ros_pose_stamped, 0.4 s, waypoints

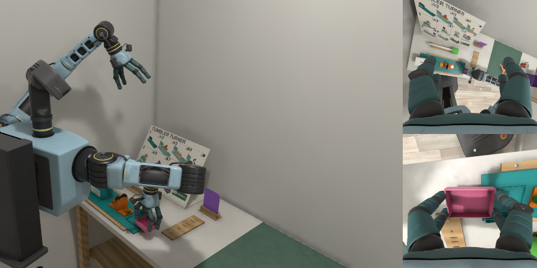R 317 -240 838, -10 3 -99, 39 92 -1, 79, tips 19 -47 131, 19 49 131, -19 48 131, -19 -48 131. L 455 -68 1367, 35 -35 -87, -7 -93 35, 112, tips 19 66 131, 19 -66 131, -19 -66 131, -19 66 131. Base. Camera -724 -929 1697, 85 39 -35, 44 -90 7
right_pose: {position: {x: 0.3169, y: -0.2395, z: 0.8378}, orientation: {x: -0.198, y: -0.979, z: -0.006, w: 0.051}}
right_gripper: {position: 0.0795}
right_thumb: {thumb_x: 0.0187, thumb_y: -0.0472, thumb_z: 0.1309}
right_index: {index_x: 0.0186, index_y: 0.0485, index_z: 0.1311}
right_middle: {middle_x: -0.0186, middle_y: 0.0484, middle_z: 0.1313}
right_ring: {ring_x: -0.0186, ring_y: -0.0476, ring_z: 0.1314}
left_pose: {position: {x: 0.4554, y: -0.0683, z: 1.3671}, orientation: {x: 0.966, y: 0.000, z: 0.182, w: 0.183}}
left_gripper: {position: 0.1117}
left_thumb: {thumb_x: 0.0186, thumb_y: 0.0661, thumb_z: 0.1310}
left_index: {index_x: 0.0186, index_y: -0.0661, index_z: 0.1310}
left_middle: {middle_x: -0.0186, middle_y: -0.0661, middle_z: 0.1310}
left_ring: {ring_x: -0.0186, ring_y: 0.0661, ring_z: 0.1310}
base: {forward: 0.0000, left: 0.0000, turn_left: 0.000}

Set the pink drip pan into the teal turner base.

right_pose: {position: {x: 0.3581, y: -0.1683, z: 0.8310}, orientation: {x: -0.160, y: -0.986, z: -0.008, w: 0.052}}
right_gripper: {position: 0.0649}
right_thumb: {thumb_x: 0.0187, thumb_y: -0.0346, thumb_z: 0.1309}
right_index: {index_x: 0.0186, index_y: 0.0290, index_z: 0.1310}
right_middle: {middle_x: -0.0186, middle_y: 0.0299, middle_z: 0.1312}
right_ring: {ring_x: -0.0186, ring_y: -0.0304, ring_z: 0.1312}
left_pose: {position: {x: 0.4545, y: -0.0686, z: 1.3675}, orientation: {x: 0.966, y: 0.000, z: 0.182, w: 0.184}}
base: {forward: 0.0001, left: -0.0001, turn_left: 0.000}
